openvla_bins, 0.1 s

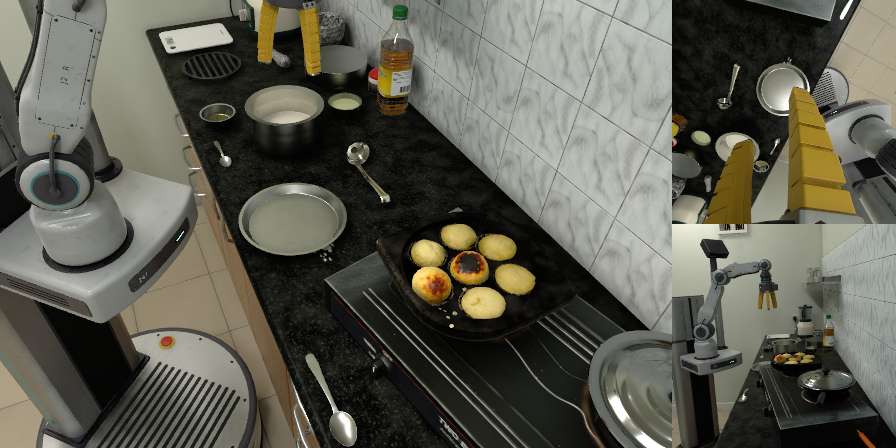R -62 -263 841, -1 73 68, -47 60 -65, 76. Camera 758, 1 -73 -68

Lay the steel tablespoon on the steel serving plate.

131 146 123 128 132 133 135
